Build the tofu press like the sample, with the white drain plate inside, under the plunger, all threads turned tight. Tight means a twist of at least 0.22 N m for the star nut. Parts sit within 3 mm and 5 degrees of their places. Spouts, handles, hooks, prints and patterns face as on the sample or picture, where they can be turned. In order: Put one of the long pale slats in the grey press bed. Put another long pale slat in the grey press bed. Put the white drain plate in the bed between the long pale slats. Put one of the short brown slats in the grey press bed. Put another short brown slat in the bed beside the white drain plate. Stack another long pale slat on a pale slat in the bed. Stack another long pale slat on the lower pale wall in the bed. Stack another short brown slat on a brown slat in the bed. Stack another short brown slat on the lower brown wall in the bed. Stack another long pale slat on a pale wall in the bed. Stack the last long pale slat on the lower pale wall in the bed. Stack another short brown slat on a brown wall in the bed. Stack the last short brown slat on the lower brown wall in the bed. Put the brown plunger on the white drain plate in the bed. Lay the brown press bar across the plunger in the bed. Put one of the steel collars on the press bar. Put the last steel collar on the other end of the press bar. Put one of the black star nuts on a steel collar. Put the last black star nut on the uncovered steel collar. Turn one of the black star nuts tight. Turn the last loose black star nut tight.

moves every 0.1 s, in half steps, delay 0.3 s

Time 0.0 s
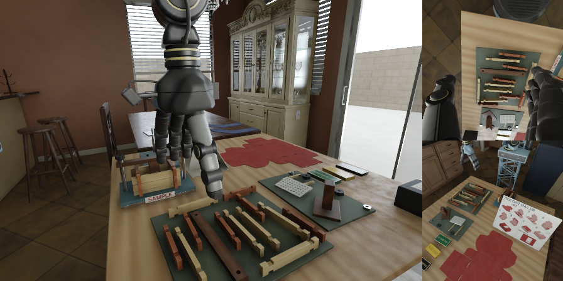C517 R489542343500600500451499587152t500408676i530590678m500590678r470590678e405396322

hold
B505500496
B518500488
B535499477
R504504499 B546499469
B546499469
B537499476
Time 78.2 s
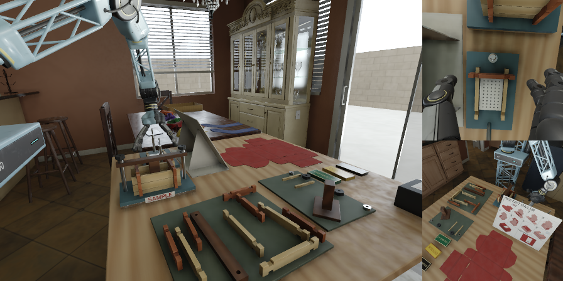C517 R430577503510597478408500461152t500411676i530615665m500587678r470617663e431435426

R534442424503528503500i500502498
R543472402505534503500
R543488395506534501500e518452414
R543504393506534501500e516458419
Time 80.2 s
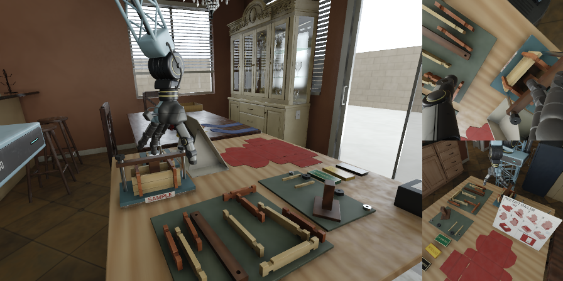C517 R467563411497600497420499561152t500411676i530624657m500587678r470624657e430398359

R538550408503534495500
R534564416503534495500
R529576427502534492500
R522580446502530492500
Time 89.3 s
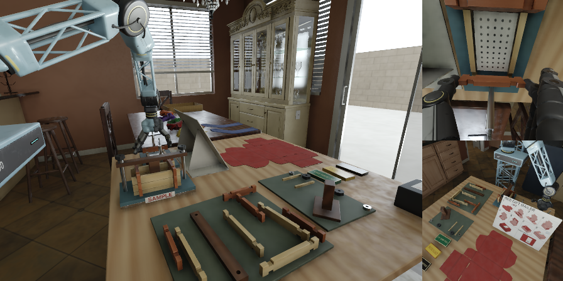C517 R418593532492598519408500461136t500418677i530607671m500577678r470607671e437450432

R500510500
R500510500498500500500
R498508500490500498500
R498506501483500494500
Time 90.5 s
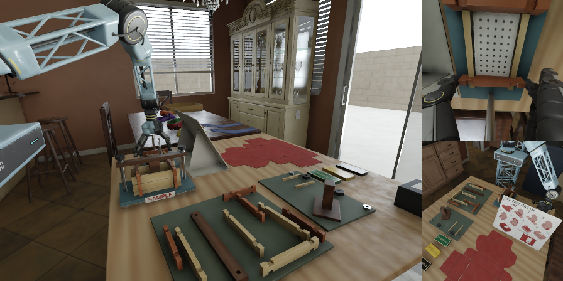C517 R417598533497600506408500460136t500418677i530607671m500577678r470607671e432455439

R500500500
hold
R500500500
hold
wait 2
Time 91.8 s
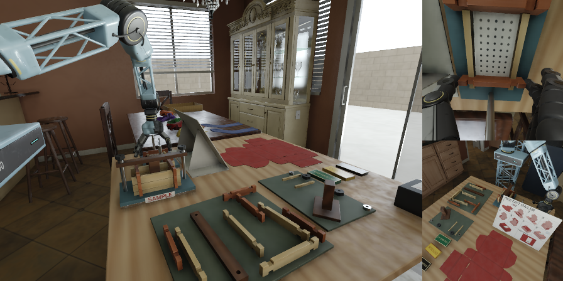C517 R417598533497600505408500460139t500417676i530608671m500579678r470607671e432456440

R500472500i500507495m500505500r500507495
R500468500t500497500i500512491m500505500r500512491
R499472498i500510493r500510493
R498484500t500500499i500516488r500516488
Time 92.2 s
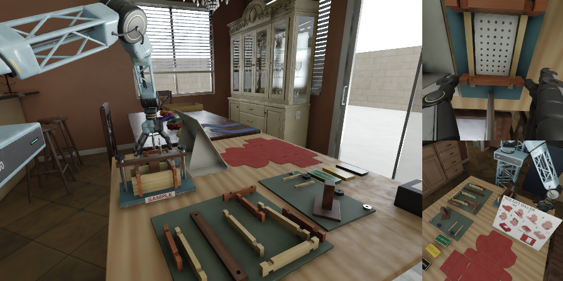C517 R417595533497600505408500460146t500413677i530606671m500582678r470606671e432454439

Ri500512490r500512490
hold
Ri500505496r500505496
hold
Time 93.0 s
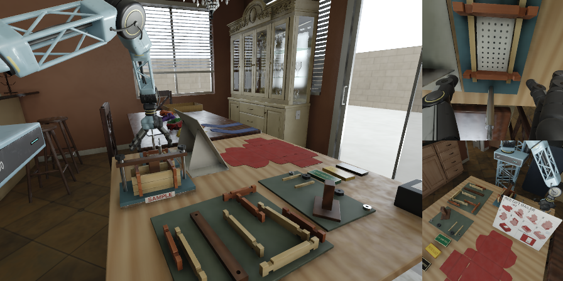C517 R417591533497600505408500460150t500412676i530622659m500586678r470622659e432451438

Ri500479511
Ri500489505
Rr500496502
hold
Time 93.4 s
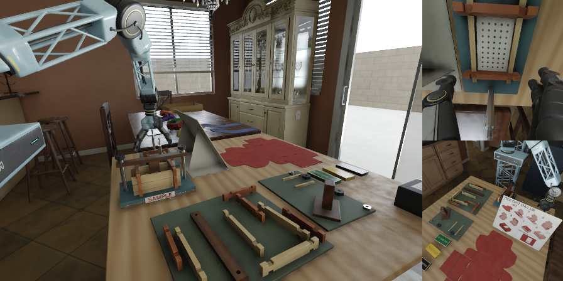C517 R417591533497600505408500460152t500407676i530595676m500591678r470595676e432451438

R500496498t500502500i500497500m500498500r500497500
R500480498t500506500i500494500m500494500r500494500
R500458498500502500500t500509500i500491500m500491500r500491500
R506430491500504500500t500510500i500490500m500490500r500490500
R511416480500510500500t500510500i500490500m500490500r500489500
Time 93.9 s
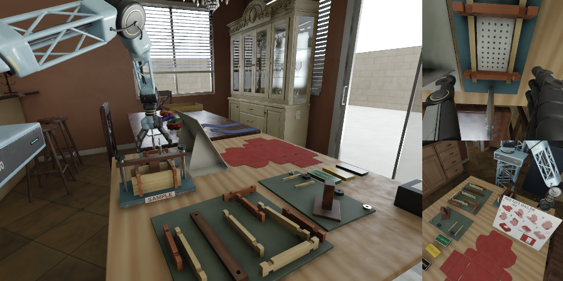C517 R417591533497600505408500460152t500408676i530590678m500590678r470590678e432451437

R520412468500522500500t500509500i500490500m500490500r500489500
R524420454500534500500t500507500i500489500m500489500r500489500
R529432441498540500500t500506500i500489500m500489500r500489500
R534442430498540501500t500506499i500488500m500489500r500489500
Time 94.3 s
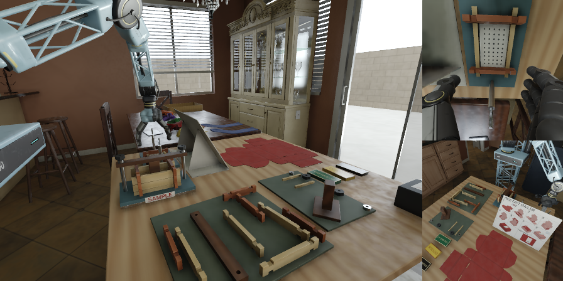C517 R419579531498600506407500464137t500419676i530578678m500578678r470578678e431443432

R534456422498540501500t500507499i500489500m500489500r500489500
R536466416498540500500t500508499i500488500m500489500r500488500
R530474413498540500500t500509500i500488500m500488500r500488500
R531480411498540501500t500509500i500488500m500488500r500488500
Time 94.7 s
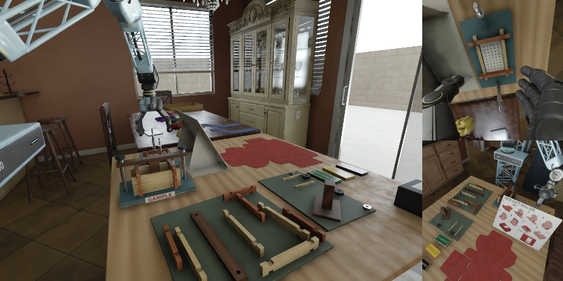C517 R424564520499600506401500489116t500426677i530565678m500565678r470565678e429427421

R531486409498540501500t500510500i500488500m500488500r500488500
R529490408498540501500t500510500i500488500m500488500r500488500
R525494407498540500500t500511500i500488500m500488500r500488500
R525498407498542500500t500511500i500488500m500488500r500488500
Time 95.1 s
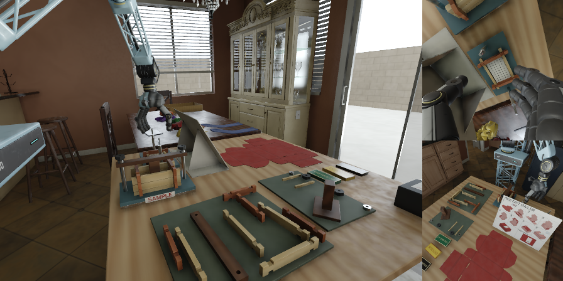C517 R431559502501600506402500517094t500435676i530551678m500552678r470551678e426415409

R528502406498540501500t500510500i500488500m500488500r500488500
R530502406500540502500t500511500i500488500m500488500r500488500
R532504407500540502500t500511500i500488500m500488500r500488500
R531504409498540500500t500512500i500495500m500494500r500495500
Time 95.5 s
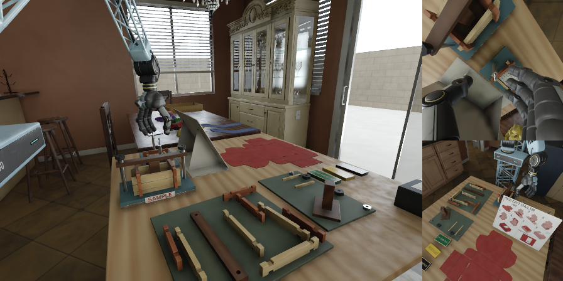C517 R436557483503600504411500545069t500446676i530538678m500538678r470537678e422406399

R535506412498540501500t500512500i500495500m500494500r500495500
R538506413498540501500t500512500
R543506412498540501500t500513500
R546504415498540500500t500503499i500498499m500498499r500498499
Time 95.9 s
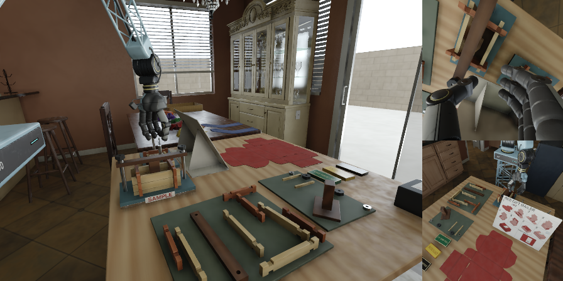C517 R443558464503600504427500569044t500458676i530525678m500525678r470524678e419400390

R550506418500540500500t500509497i500494498m500494498r500494498
R555506421500540500500t500502500i500499500m500500499r500500499
R559506422498542501500t500504501i500501501m500501501r500501501
R560504426498542501500t500502501m500503501r500503501
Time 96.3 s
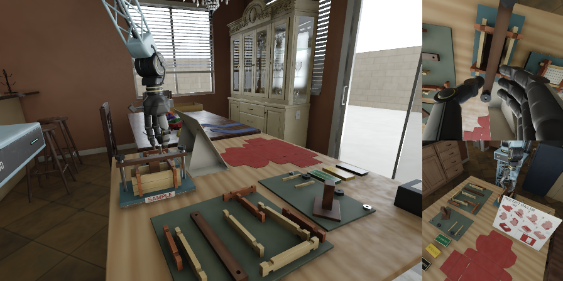C517 R451559447503600502450500587028t500471676i530522678m500522678r470522678e418397383

R563506429500540500500t500504499i500498500m500498500r500498500
R567506430500540500500t500502500i500501500m500501500r500501500
R569506431500540500500
R570504433498540500500
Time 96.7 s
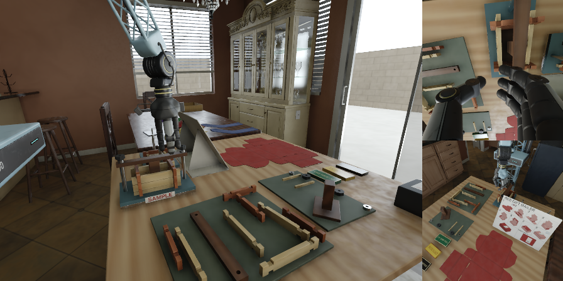C517 R464561429502600501481500598024t500474676i530522678m500522678r470522678e421396376

R572504436498540500500r500501500
R571506438500540500500
R574510436500540500500
R572510436500540500500
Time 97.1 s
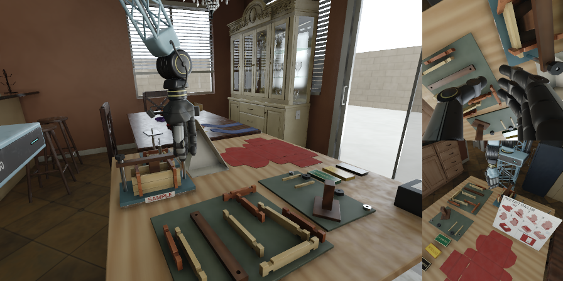C517 R477562417502600500506500600023t500476676i530522678m500522678r470522678e425397372

R570514435500540500500
R568518435500542500500
R566524434500540500500
R564528434500540500500
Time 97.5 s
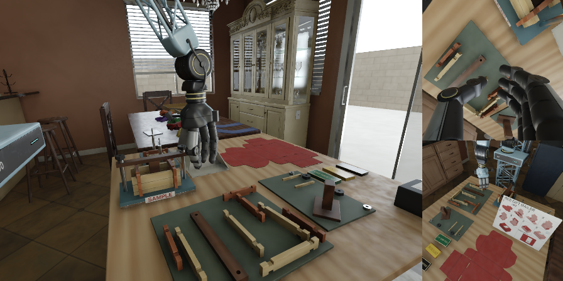C517 R492563404501600499534500594023t500476676i530522678m500522678r470522678e431401369

R560536435500540500500
R555546436500540500500
R546558441500540500500
R538566448500540498500
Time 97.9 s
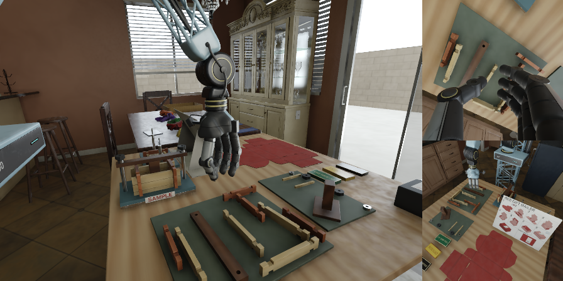C517 R507569389500600499563500578023t500476676i530522678m500522678r470522678e442408365

R528572462500538498500
R517570473500532498500
R509558488500520498500
R503542495500510500500
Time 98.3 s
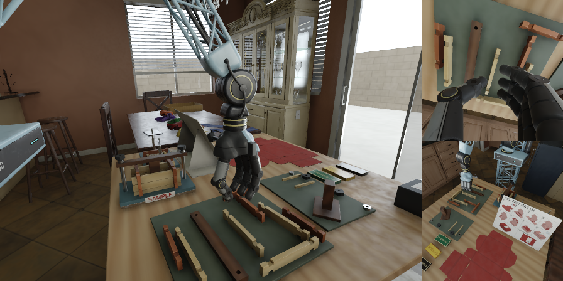C517 R516581377500600500582501557023t500476676i530522678m500522678r470522678e453417364

R500522500500504500500
hold
R498500501
hold
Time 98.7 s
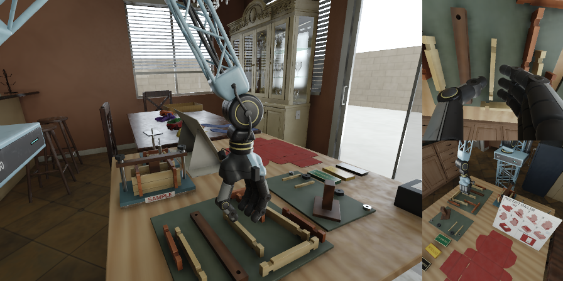C517 R518592374499600500589501546023t500476676i530522678m500522678r470522678e459424365

R500502500
R498514500
R497526497500498498500
R499536498
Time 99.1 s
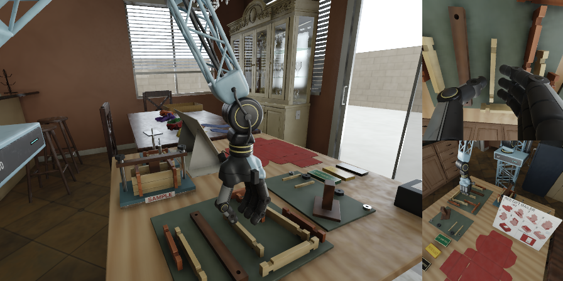C517 R518593375500600500589500545023t500476676i530522678m500522678r470522678e458424365

R500534500
R500528500
R498522500
R500512500
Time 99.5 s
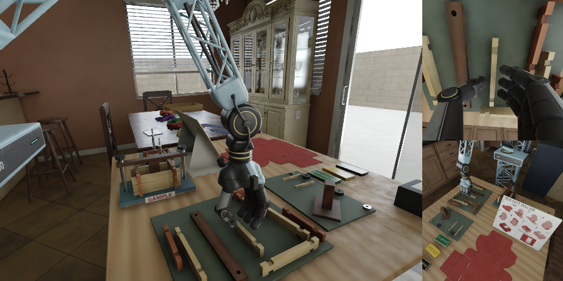C517 R517598374500600500589500546023t500476676i530522678m500522678r470522678e462428365

hold
hold
hold
Rt500502500i500498500m500498500r500499500
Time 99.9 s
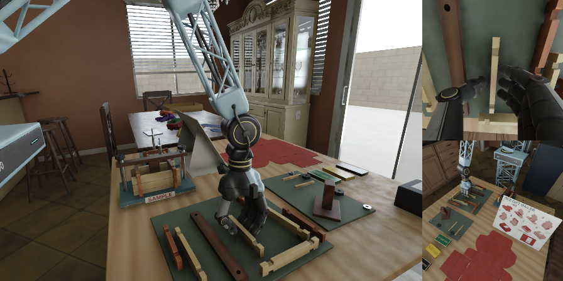C517 R518602374500600500589500546023t500476676i530522678m500522678r470522678e463430365

Rt500505500i500495500m500495500r500496500
Ri500495500
Rt500505500i500495500m500495500r500496500
Rt500505500i500495500m500495500r500495500
Rt500505500i500495500m500495500
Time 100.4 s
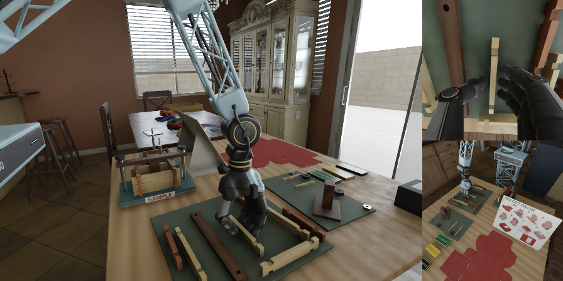C517 R518602374500600500589500546019t500478676i530520678m500520678r470521678e463430365

Rt500505500i500495500m500495500r500495500
Rt500499500i500498500m500500499r500495500
Rt500503499i500498499m500499499r500499500
Rt500506498i500497499m500497499r500499499
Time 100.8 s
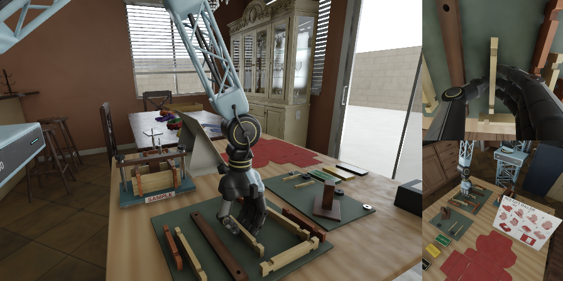C517 R518602374501600500589499546009t500483676i530514679m500515679r470515678e463430365

Rt500510496i500496498m500496499r500498498
hold
Ri500495498m500495498r500496498
hold
hold
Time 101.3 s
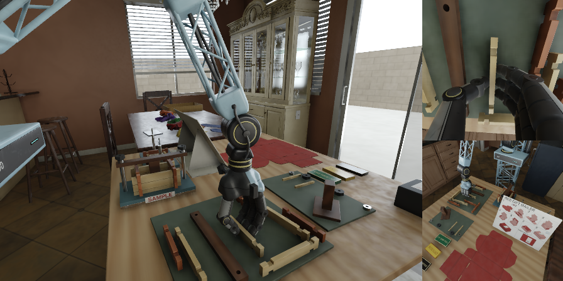C517 R517602374501600500589500546008t500483676i530514679m500515678r470515678e463430365

R500486500
R498466500
R497440505
R491424512
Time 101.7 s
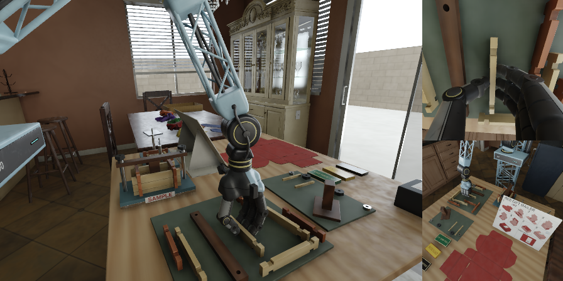C517 R517602374500600500589500546008t500484676i530514678m500514678r470515678e463429365

R485410527
R473404541
R461408556500502502500
R450420568
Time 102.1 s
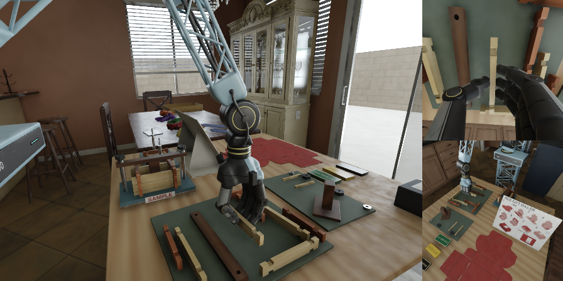C517 R516589376501600500589499546008t500484676i530514678m500514678r470515678e454419365

R440436574500502500500
R433446576500502500500
R425456578
R422464579500502502500
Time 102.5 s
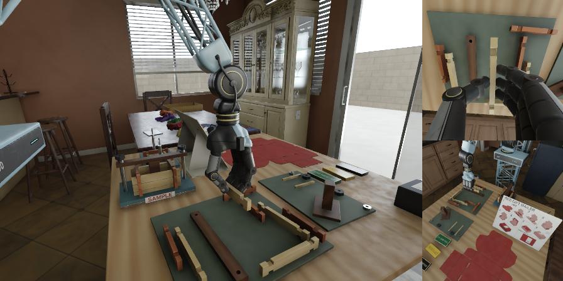C517 R508571388501600500589499545008t500484676i530514678m500514678r470515678e439407371

R420470579500502500500
R419476577500502500500
R416480578
R418484580500502500500
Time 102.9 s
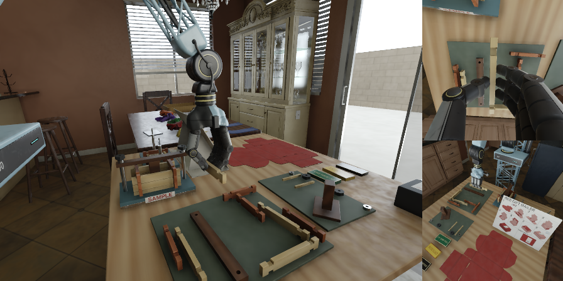C517 R495564402501600500590499544008t500484676i530514678m500514678r470515678e429401376

R421486585
R424488588501502502500
R430488592501502502500
R435488595502502500500
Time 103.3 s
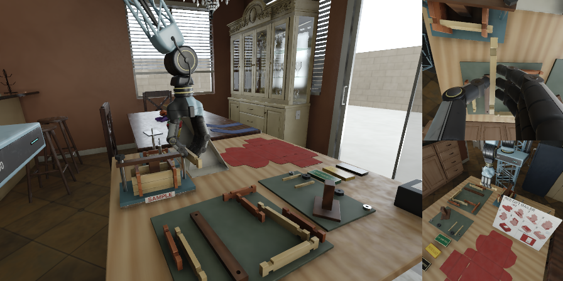C517 R478559418502600499590499543008t500484676i530514678m500514678r470515678e417396383

R440488598
R448490602500502500500
R457490607
R462488610502502500500
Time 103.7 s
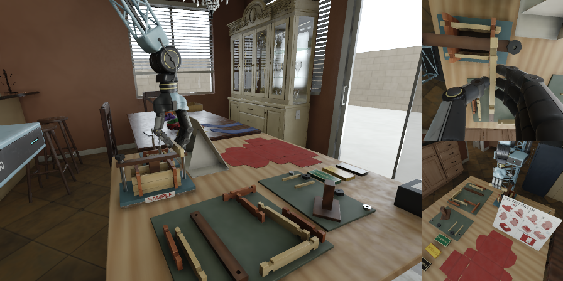C517 R462556439502600500591498542008t500484676i530514678m500514678r470515678e407395392

R466488611502502500500
R472488611
R476490612500502500500
R478490614
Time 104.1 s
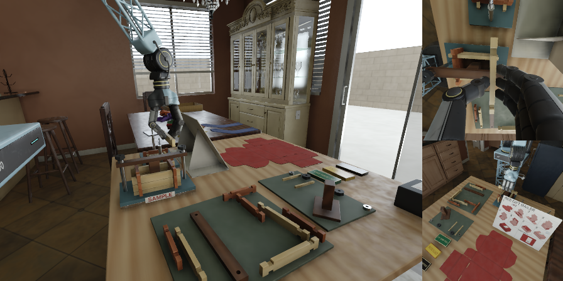C517 R453554461502600500592498540008t500484676i530514678m500514678r470515678e402398402

R478488614502502499500
R476488613502502499500
R472490611
R470496610
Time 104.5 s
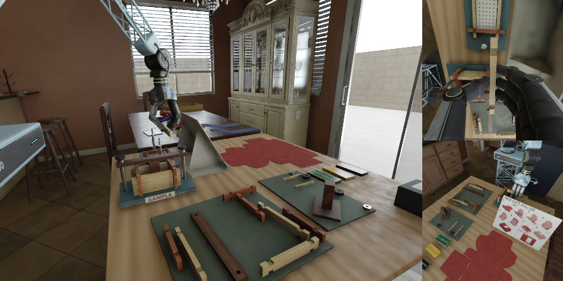C517 R448552481502600499592499539008t500484676i530514678m500514678r470515678e401403411

R464508609502502500500
R462522602
R465552580502502499500
R476580554
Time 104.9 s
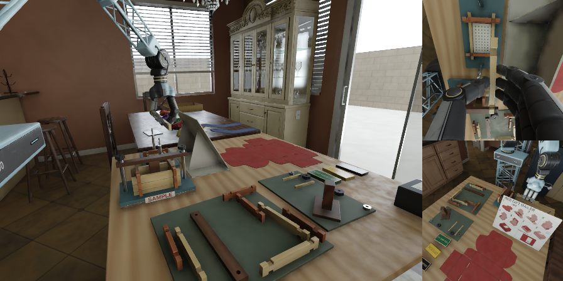C517 R442551507502600500592498538008t500484676i530514678m500514678r470515678e398413426

R487604526
R498612508
R500608498
R501594496
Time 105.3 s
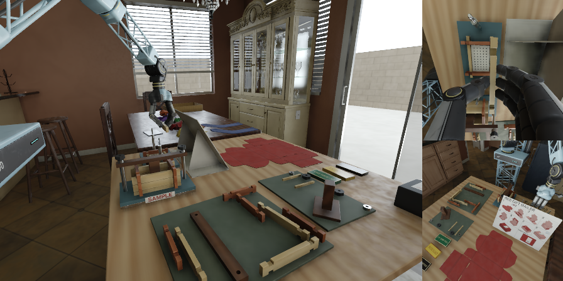C517 R436560521503600500593498537008t500484676i530514678m500514678r470515678e397422435

R501570496
R501548496
R500524498
hold
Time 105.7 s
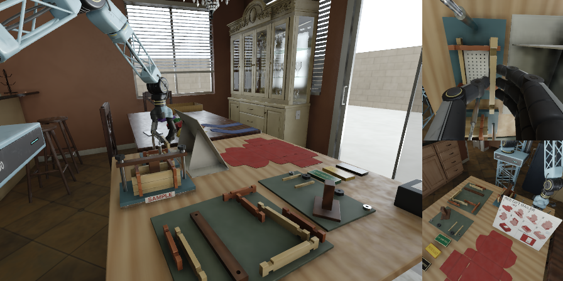C517 R435584523503600500593498537008t500484676i530514678m500514678r470515678e400435445

hold
hold
hold
hold
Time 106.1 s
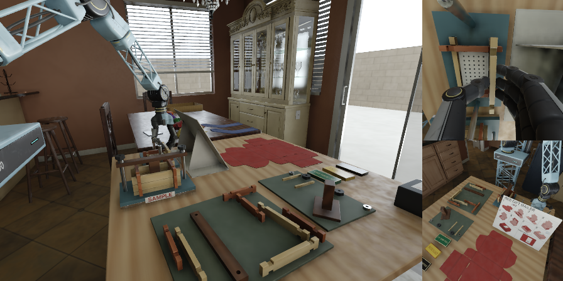C517 R435588522503600501593497537008t500484676i530514678m500514678r470515678e401437446

R498502500
R498504500500500498500m500494498r500496499
R496506499501500496500
R496506499503500497500
R496508501
R500508500
R500510500
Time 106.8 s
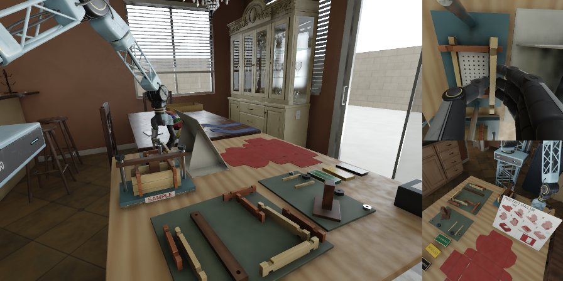C517 R435589522504600501593496537008t500484676i530514678m500514678r470516678e399437446

R500510500
R500510500
R500508500
R500508500
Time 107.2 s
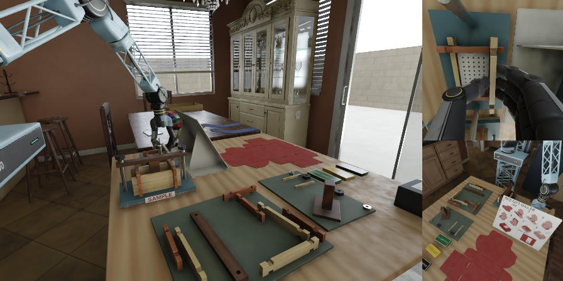C517 R434591522505600502593495537008t500484676i530514678m500514678r470516678e399438447

R500508500
R500510500
R500508500
R500506498
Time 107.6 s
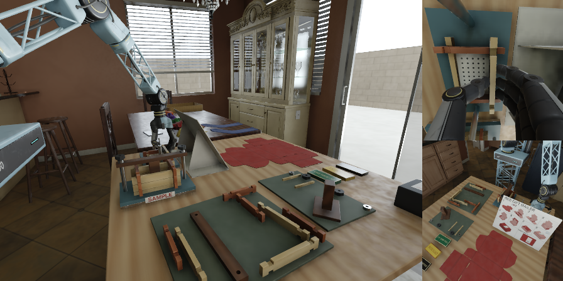C517 R434593522505600502593495537008t500484676i530514678m500514678r470516678e400440448

R500500498
hold
hold
hold
hold
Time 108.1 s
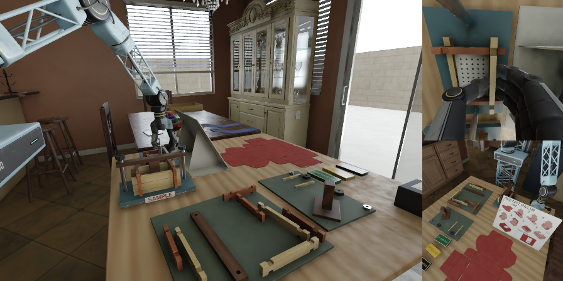C517 R435594522505600502593495537008t500484676i530514678m500514678r470516678e400440448

hold
Rt500505498i500497499m500496498r500497499
R500502500t500501500i500499500m500499500r500499500
R500500500t500499500i500501500m500501500r500501500
hold
R500498498t500499500i500501500m500501500r500501500
R500494498i500501500m500501500r500502500
R500476500t500496500i500504500m500504500r500504500
R500454500t500493500i500507500m500506500r500506500
R500426500t500494500r500504500
R500408498
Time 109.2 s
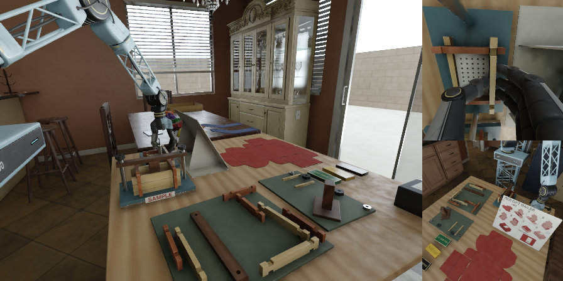C517 R435593522505600502593495537012t500482676i530515679m500516678r470517678e400439447

R500392500t500499500
R500386498
R506386491498504500500
R514394477498508501500
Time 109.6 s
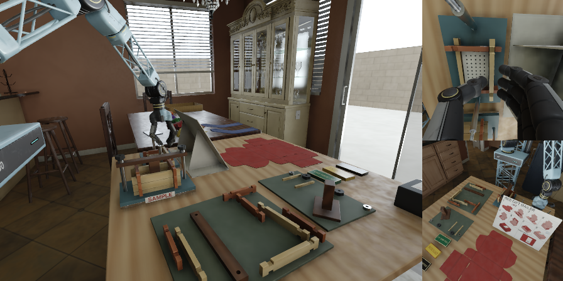C517 R435581522505600502593495537022t500476676i530522679m500522678r470522678e398432443

R530418448500514502500
R545448419500520502500
R551476397500522502500
R550492393498522501500
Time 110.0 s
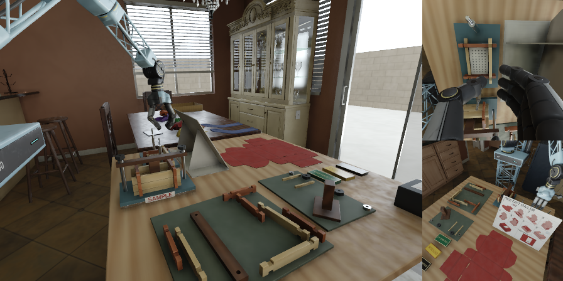C517 R436555520505600502594495534023t500476676i530522679m500522678r470522678e395416431

R546504392498522501500
R542508391498522500500
R538510388500522500500
R537508388500524502500
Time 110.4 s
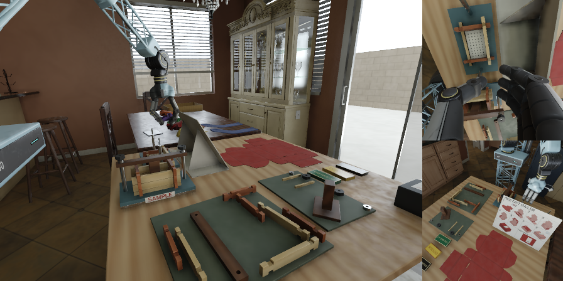C517 R446551499504600501598496519023t500476676i530522679m500522678r470522678e397408419

R537508388500524502500
R537510388498522501500
R537510388498522500500
R540508388498522500500
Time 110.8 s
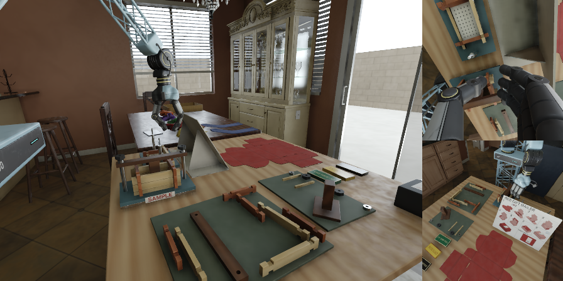C517 R454553476503600501600497502023t500476676i530522679m500522678r470522678e400402410

R542508391500522502500
R546508392500522502500
R550510393500524502500
R553510396500524500500
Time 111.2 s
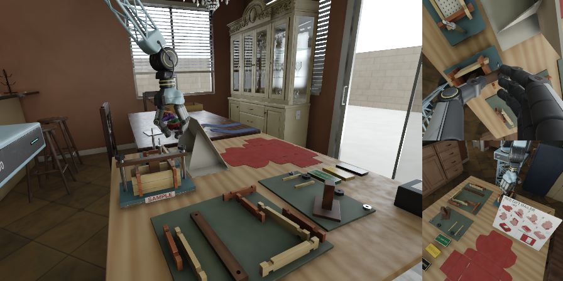C517 R462554454503600500599497487023t500476676i530522679m500522678r470522678e403398401

R558510399498522500500
R564508401498522500500
R570510404500522502500
R573510407500522500500
